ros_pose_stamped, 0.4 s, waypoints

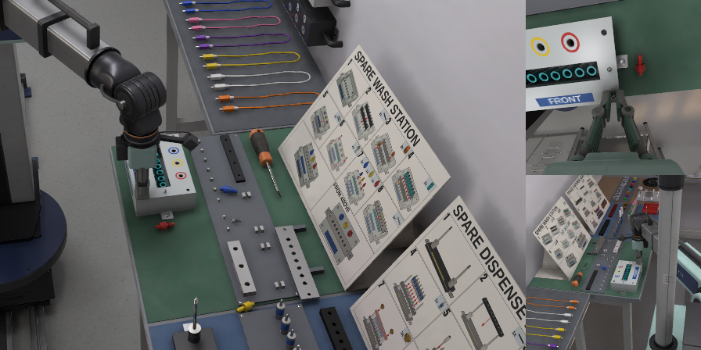R 613 367 61, 0 0 -100, 100 -7 0, 8. Base. Camera 1760 215 1137, -71 25 -66, 25 96 9
pose: {position: {x: 0.6127, y: 0.3674, z: 0.0609}, orientation: {x: -0.731, y: -0.682, z: -0.001, w: 0.000}}
gripper: {position: 0.0077}
base: {forward: 0.0000, left: 0.0000, turn_left: 0.000}

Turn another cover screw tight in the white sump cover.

pose: {position: {x: 0.6133, y: 0.3667, z: 0.0618}, orientation: {x: -0.983, y: -0.184, z: -0.001, w: 0.000}}
gripper: {position: 0.0000}
base: {forward: 0.0001, left: 0.0000, turn_left: 0.000}
